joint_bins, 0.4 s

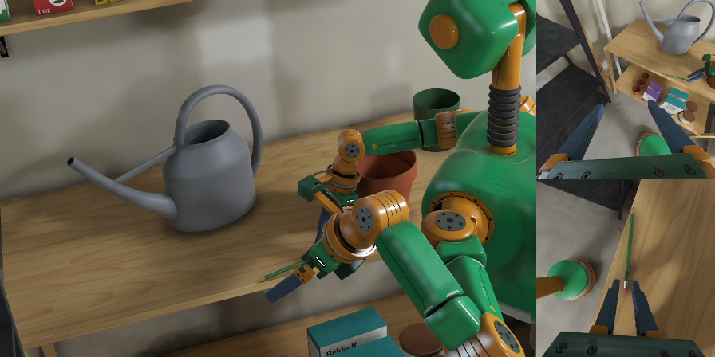R joints 52 40 -62 75 -112 68 -31, 449 -172 27, 20 23 -95, 85 -52 5, 21. L joints 96 124 -46 144 -61 78 20, 267 271 327, 66 -15 -73, -15 -99 7, 80. Torso joints 881. Camera -239 1122 1110, 45 -72 -53, -87 -48 -9

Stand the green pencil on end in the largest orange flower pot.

126 125 127 119 128 123 123 68 128 128 128 128 128 128 128 255 128
